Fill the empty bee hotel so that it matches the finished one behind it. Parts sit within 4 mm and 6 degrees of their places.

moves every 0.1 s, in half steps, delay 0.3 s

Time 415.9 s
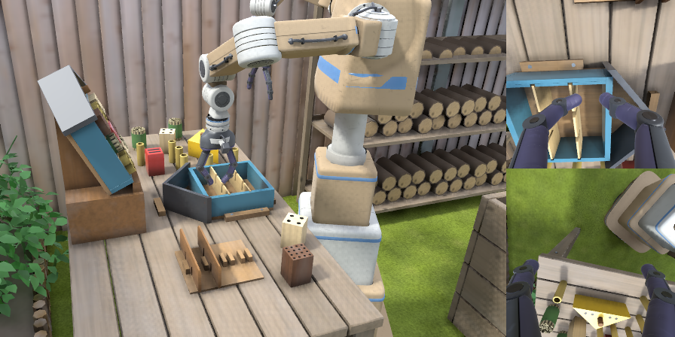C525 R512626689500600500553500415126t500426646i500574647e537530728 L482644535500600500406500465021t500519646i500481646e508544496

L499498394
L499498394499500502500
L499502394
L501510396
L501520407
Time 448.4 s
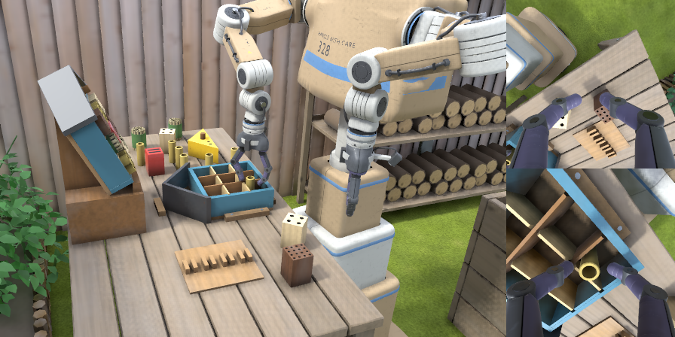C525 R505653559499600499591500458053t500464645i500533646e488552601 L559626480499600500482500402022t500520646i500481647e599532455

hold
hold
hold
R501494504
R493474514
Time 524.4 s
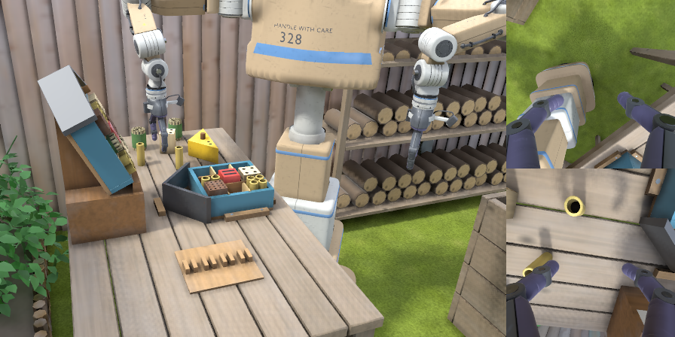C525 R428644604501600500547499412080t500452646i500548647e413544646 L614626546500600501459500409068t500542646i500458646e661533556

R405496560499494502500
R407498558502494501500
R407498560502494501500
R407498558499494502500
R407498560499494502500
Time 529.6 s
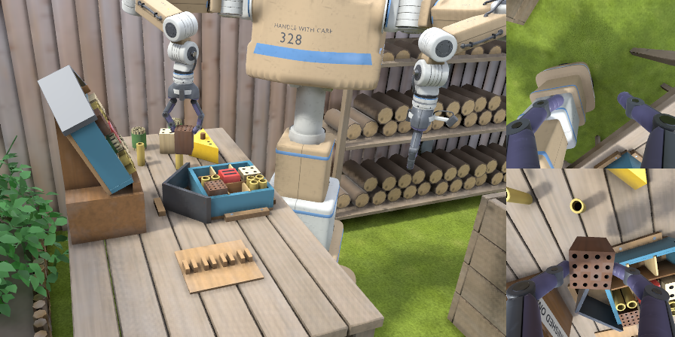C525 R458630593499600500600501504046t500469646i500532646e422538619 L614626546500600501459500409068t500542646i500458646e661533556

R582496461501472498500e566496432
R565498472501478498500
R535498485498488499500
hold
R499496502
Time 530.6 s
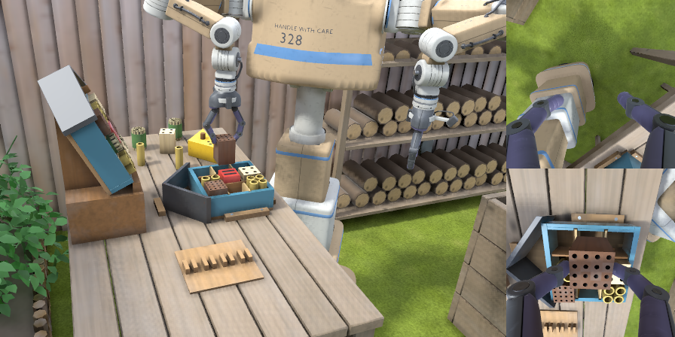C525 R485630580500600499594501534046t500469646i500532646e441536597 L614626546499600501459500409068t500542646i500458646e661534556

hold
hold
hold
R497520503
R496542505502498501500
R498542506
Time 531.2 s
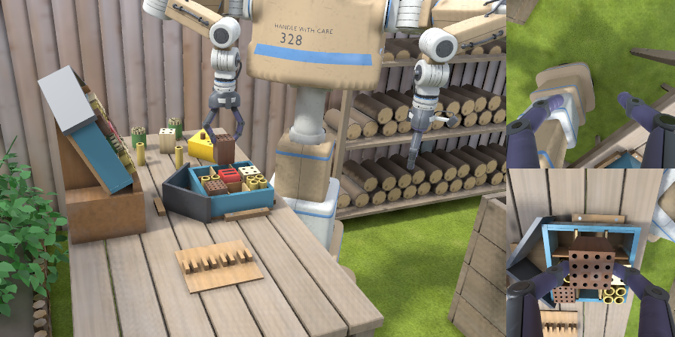C525 R484630580500600499594501534046t500469646i500532646e441536597 L614626546499600501459500409068t500542646i500458646e661534556

R499528502
R499530502
R499540504
R499548504
R499548504
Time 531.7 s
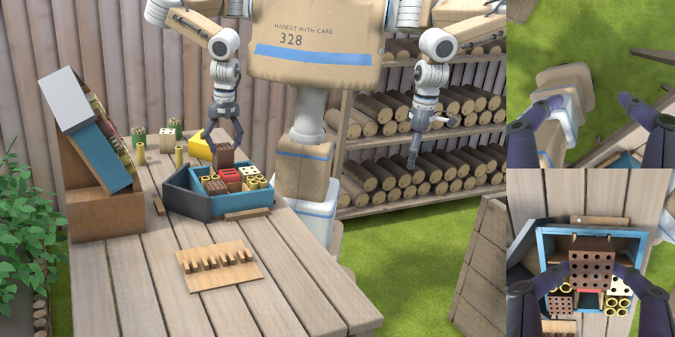C525 R484639580499600500594500535046t500469646i500532646e442543596 L614626546499600501459500409068t500542646i500458646e661534556

R499540504
R499528504
R501514503
R501502503
hold
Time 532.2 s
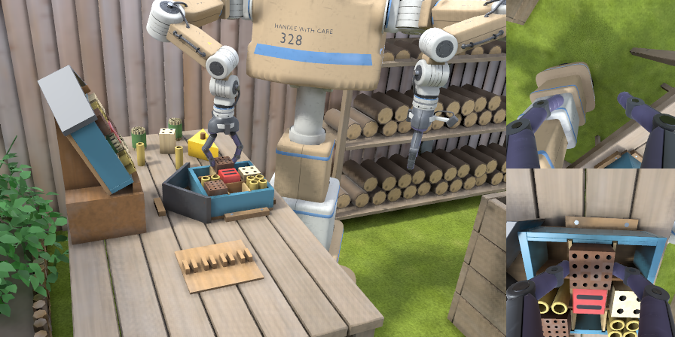C525 R484651581499600501594500535046t500469646i500532646e443552596 L614626546499600501459500409068t500542646i500458646e661534556

hold
Rt500511497i500483496
R499496502t500504499i500494499
Rt500499500i500501500
R499492502t500497500i500503500
R499474502t500495500i500505500
R499454502t500490500i500510500e494466500
R499446502501500498500t500492500i500508500e493460502
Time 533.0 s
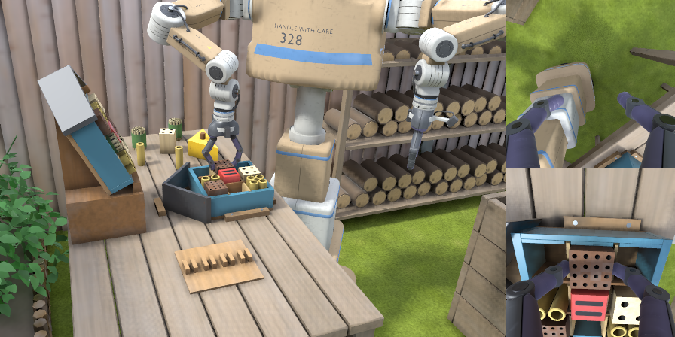C525 R484652581499600500594500535050t500467646i500533647e443552596 L614626546499600501459500409068t500542646i500458646e661534556

R499450504501500498500i500504500e490462505
R499466502t500499500i500501500
R499488504
hold
hold
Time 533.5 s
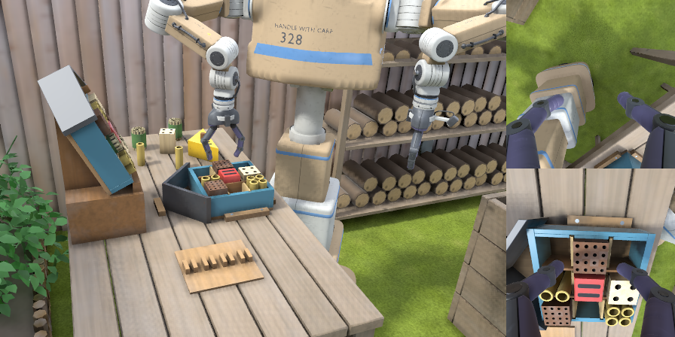C525 R484641581501600500594500535068t500457646i500542647e441544597 L614626546499600501459500409068t500542646i500458646e661534556

R499498502 B501502497
B504506487
B509513472
B514521457
B518526445
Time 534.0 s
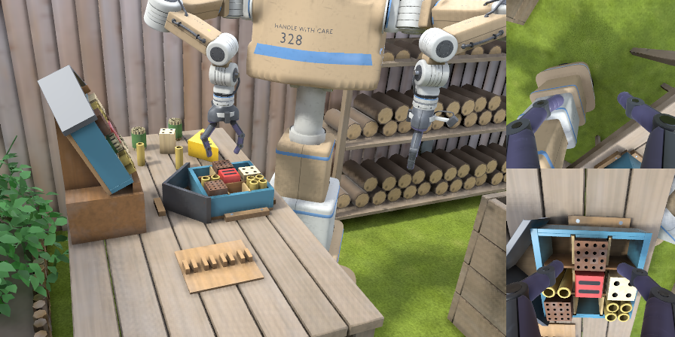C525 R484641581500600500594500535068t500457646i500542647e441543597 L614626546500600500459500409068t500542646i500458646e661533554

B521530434
B524533427
B525535425
B525536424
B524534428
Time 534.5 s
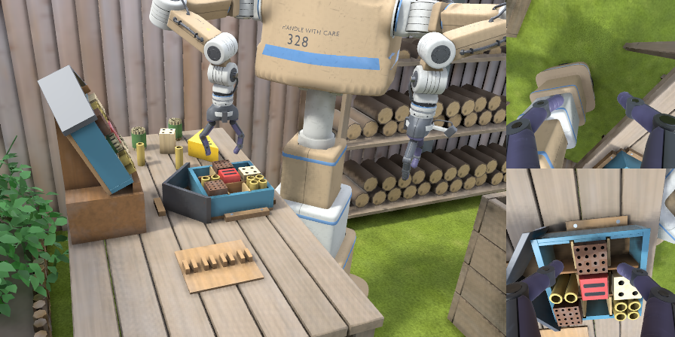C525 R483641583500600500599499517068t500457646i500542647e445543608 L604627524500600501443500418068t500542646i500458646e650534521

B521530436
B518525446
B513519459
B509513472
hold
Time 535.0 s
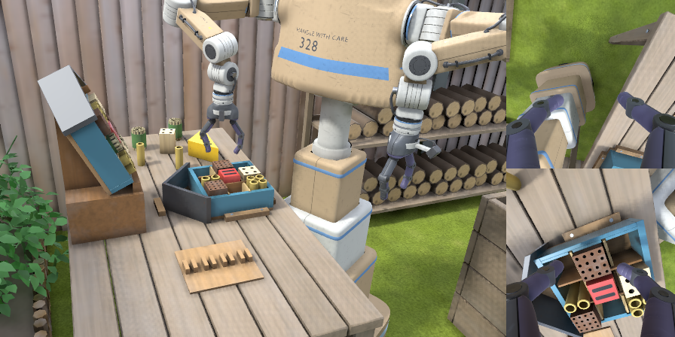C525 R483641585500600500600500491068t500457646i500542647e451543619 L586627498500600501424501435068t500542646i500458646e630533485

hold
hold
hold
hold
R486498527500494500500t500495500i500506500
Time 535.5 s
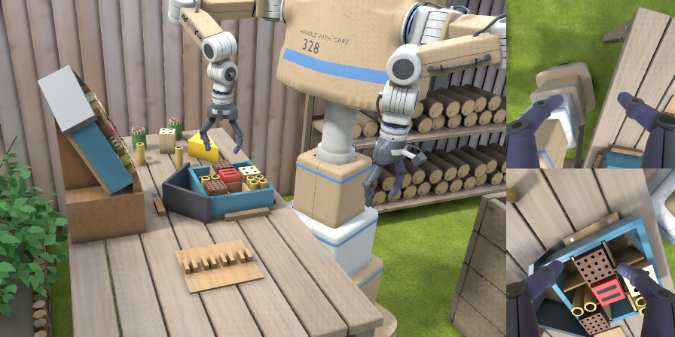C525 R483641586500600500599500485068t500457646i500542647e453543621 L580626493500600501420500440068t500542646i500458646e625533479

R472500556500486500500
R460500583500480500500
R451502597500474500500t500498500
R449502601500474500500
R449502601500474500500
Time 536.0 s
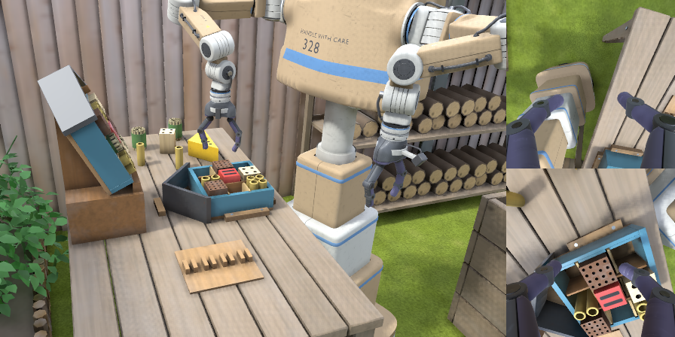C525 R479641593500600500600500492077t500453646i500546647e450543632 L580627493500600501420500440068t500542646i500458646e626533479

R449500601500474500500
R449500601500472500500
R449502601500472500500
R448502600501474503500
R449502601501474503500
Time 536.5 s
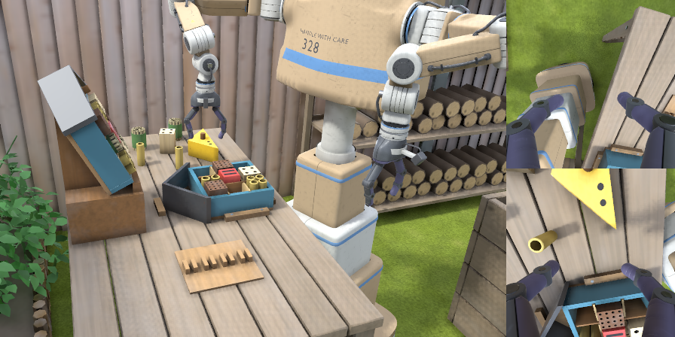C525 R466642619501600500599499515079t500452646i500547647e449543665 L580626493500600501420500440068t500542646i500458646e626534479

R449500603502472501500
R450500599500472500500
R450502599500474500500
R449502601501474503500
R450502599501472503500
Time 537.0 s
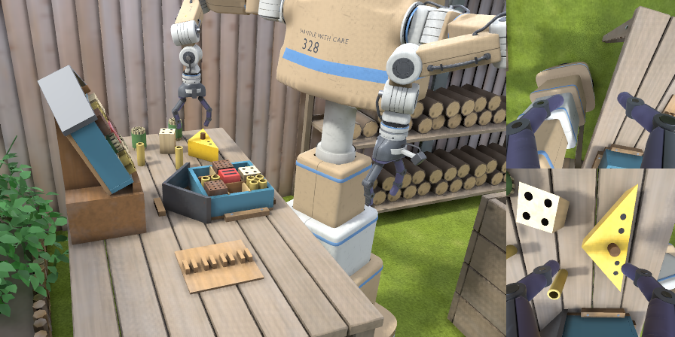C525 R452643645501600500592499538079t500452646i500547647e461545692 L580626493500600501420500440068t500542646i500458646e626534479

R451506595501472503500
R453512590501476503500
R465520570501480503500
R476526551502486501500
R488518528502492501500
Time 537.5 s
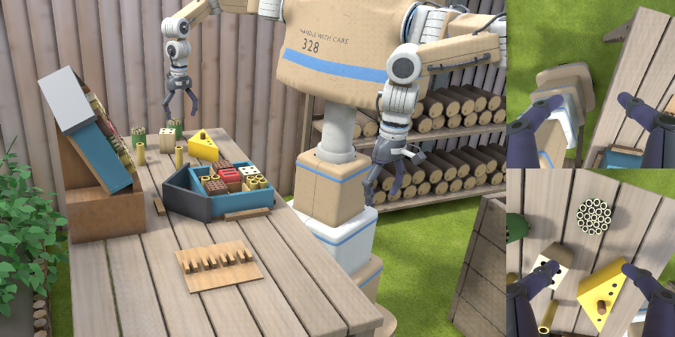C525 R439645671501600500581500559079t500452646i500547647e471547704 L580626493500600501420500440068t500542646i500458646e625534479

hold
hold
R503496499499500502500
hold
hold
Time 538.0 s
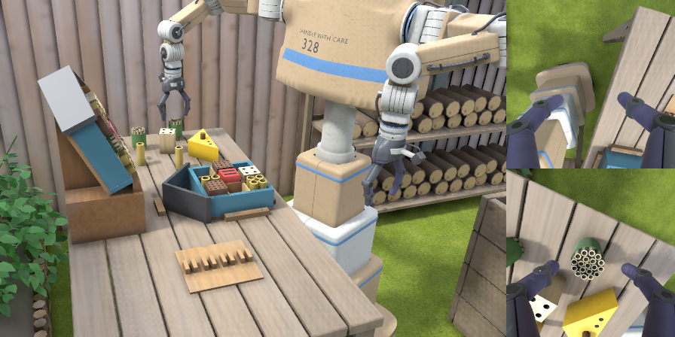C525 R434649680501600500576499565079t500452646i500547647e470547703 L579626493500600501420500440068t500542646i500458646e625534479

hold
hold
R505496498
R508496496
hold
hold
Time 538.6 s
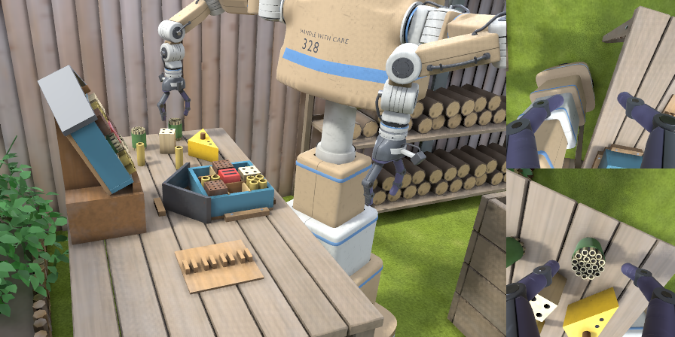C525 R434649680500600500576500565079t500452646i500547647e470547703 L579626493500600501420500440068t500542646i500458646e625534479

hold
R499496497
R498496495
hold
R501496498
hold
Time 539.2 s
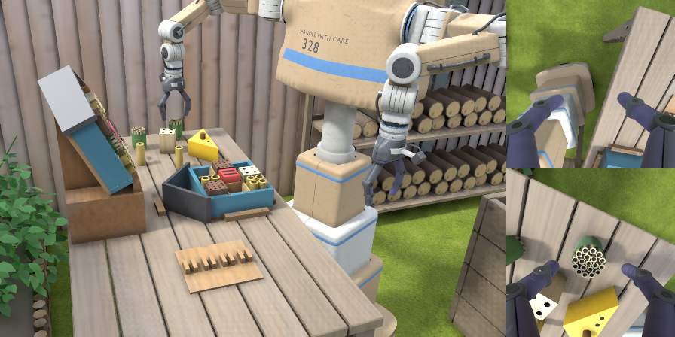C525 R434649679500600500576500565079t500452646i500547647e470547703 L580626493500600501420500440068t500542646i500458646e625534479

hold
R504518501t500506500i500494500
R504534501t500512500i500488500
R502528501t500511500i500488500
R503508499499500502500t500511500i500488500
Rt500508500
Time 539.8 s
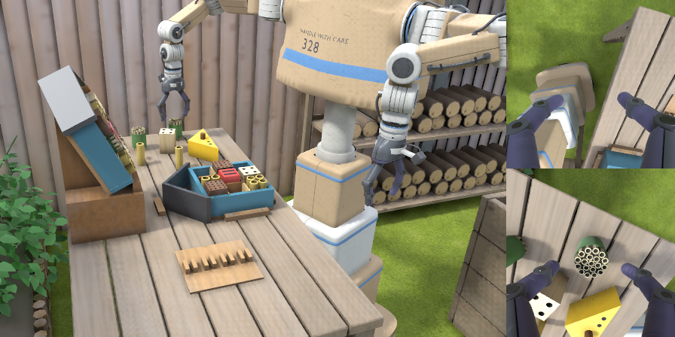C525 R434652679501600500576499565073t500455646i500545647e468547701 L580626493500600501420500440068t500542646i500458646e625534479

Rt500504499i500493499
Rt500509498i500486497
R502492501t500514496i500478494
R503464497t500515496
R507434492500498500500t500516496i500479494
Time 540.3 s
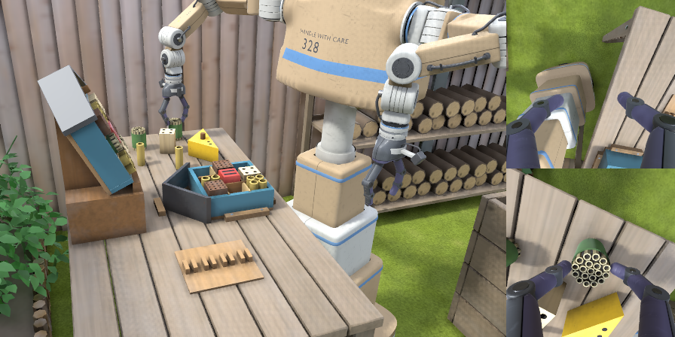C525 R434655679500600500576500565047t500468646i500532647e468547700 L580626493500600501420500440068t500542646i500458646e625534479

R518412479
R530406464500496500500
R541418444500492500500i500478494
R551438429501490498500
R559462417501488498500
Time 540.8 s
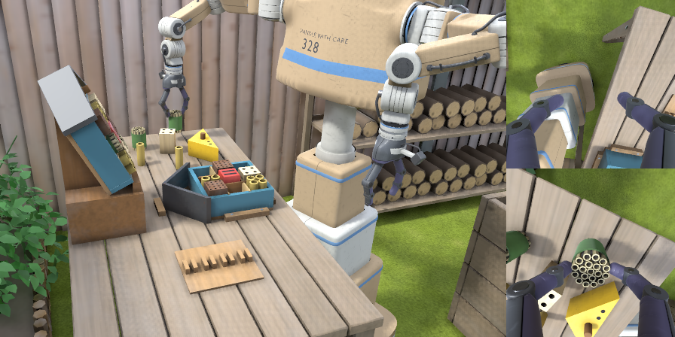C525 R436641676500600500575501566044t500470645i500530646e473546706 L580626493500600501420500440068t500542646i500458646e625534479

R563480412501488498500
R567490411501488498500
R566496409501488498500
R566498409498488499500
R566498411498488499500
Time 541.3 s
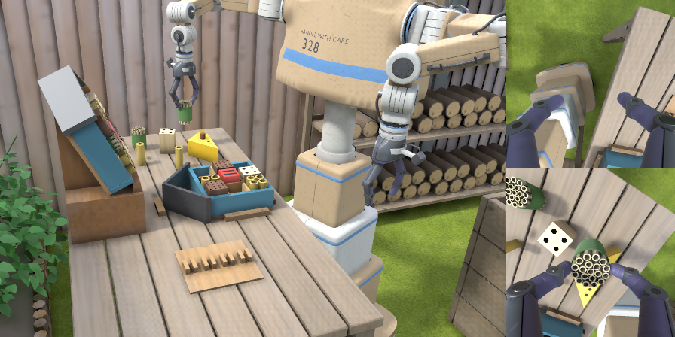C525 R449630656499600500568500573044t500470645i500530646e467544700 L580626493500600501420500440068t500542646i500458646e625534479

R568496410499488497500
R566498411499488497500e443484378 Le500500500
R566498411498488499500e451466362 Le500502500
R566496411500488500500e465460348
R565496413501490498500e484472348
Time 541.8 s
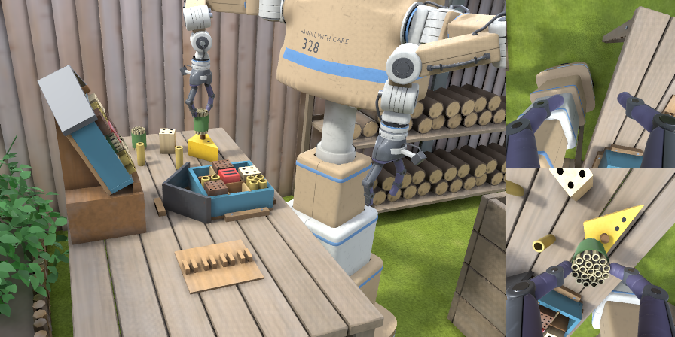C525 R466630632500600500560500580044t500470645i500530646e452543676 L580626493500600501420500440068t500542646i500458646e625533479

R565496413501488498500e499482353
R566496411498488499500 L501496503
R566498411498488499500
R566498411498488499500
R563496412498488499500
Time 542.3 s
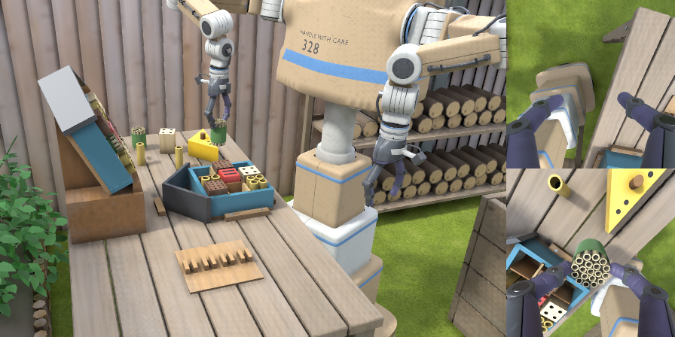C525 R482630609499600501551500586044t500470645i500530646e449536637 L580626493500600501420500440068t500542646i500458646e625533479

R553498428498490499500
R543498445498492499500
R523498472
R507498492
hold
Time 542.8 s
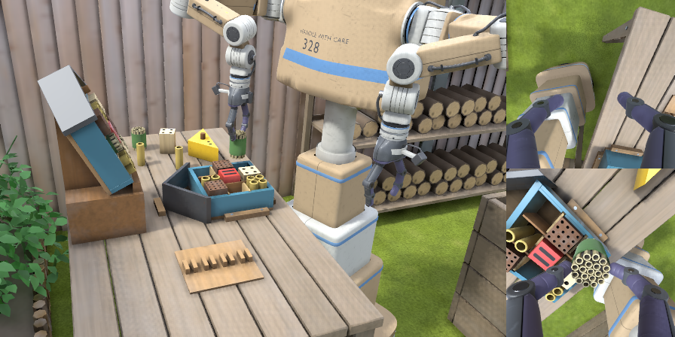C525 R497630587499600501542500591044t500470645i500530646e458537611 L580626493500600501420500440068t500542646i500458646e625534479

hold
hold
hold
R499498504
R496498505
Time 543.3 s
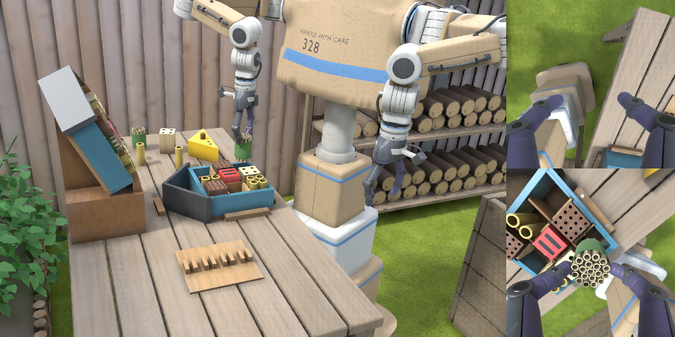C525 R499630584500600500541500591044t500470645i500530646e459538610 L580626493500600501420500440068t500542646i500458646e626534479

hold
hold
R501498504
hold
hold
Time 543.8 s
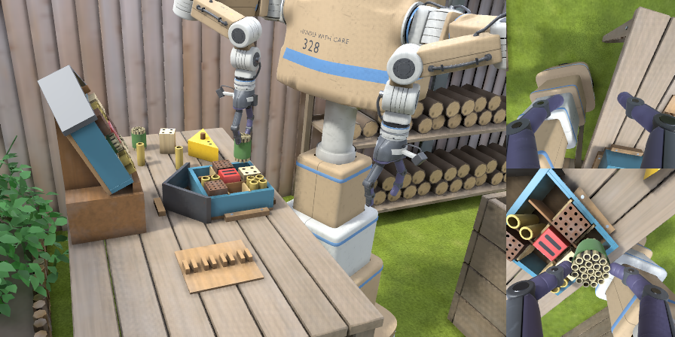C525 R498630585500600500542500591044t500470645i500530646e459538611 L580626493500600501420500440068t500542646i500458646e626534479

R501498509501498498500
R500506511503498497500e496500505
R499528508
R501542504500500500500
R501534503
R501528503
R501534504
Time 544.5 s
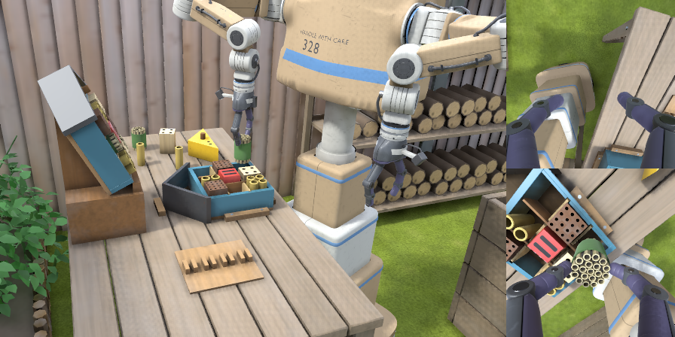C525 R498634586501600501541498591044t500470645i500530646e459541611 L580626493500600501420500440068t500542646i500458646e626534479

R501544504
R501548504
R501546504
R499538504
R501524503
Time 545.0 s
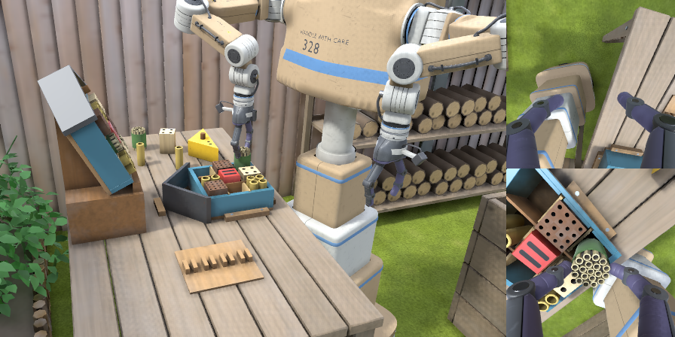C525 R498645586501600501541499591044t500470645i500530646e459550610 L580626493500600501420500440068t500542646i500458646e626534479

R501510504
hold
R499498502
hold
Rt500509498i500487497
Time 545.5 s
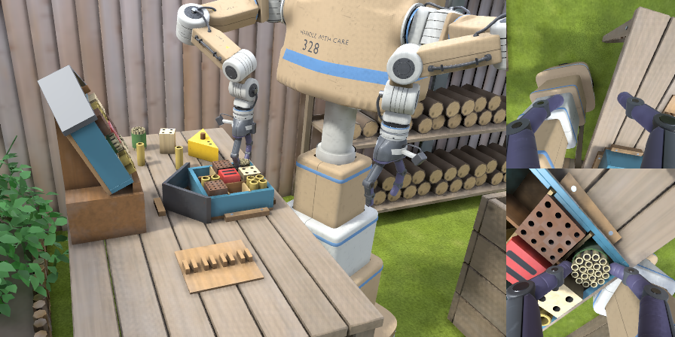C525 R498652586501600501541499591044t500470645i500530646e460554610 L580626493500600501420500440068t500542646i500458646e626534479

Rt500501500i500498500
R501496503t500498500i500502500
Rt500496500i500503500
Rt500492500i500507500
Rt500491500i500510500
Ri500507500
hold
